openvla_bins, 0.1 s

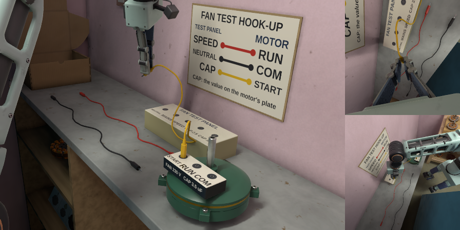R -69 -135 909, -1 79 61, -35 57 -74, 11. Base. Camera 429, 5 -93 -38

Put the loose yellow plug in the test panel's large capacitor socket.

139 122 118 124 126 116 0 128 128 128
